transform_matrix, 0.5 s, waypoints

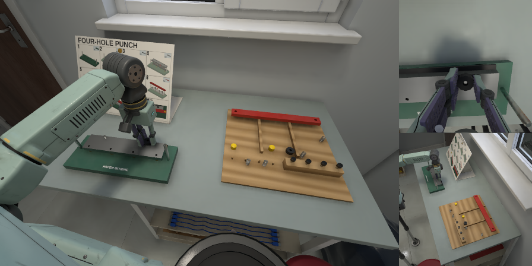R 497 357 65, 0 0 -100, 23 -97 0, 25. Base. Camera 228 35 504, 62 30 -73, 43 -90 0
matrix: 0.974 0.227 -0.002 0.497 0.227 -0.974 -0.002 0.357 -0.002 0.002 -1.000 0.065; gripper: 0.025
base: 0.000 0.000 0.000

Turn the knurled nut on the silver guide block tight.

matrix: 0.983 0.182 -0.002 0.497 0.182 -0.983 -0.002 0.357 -0.002 0.002 -1.000 0.065; gripper: 0.036
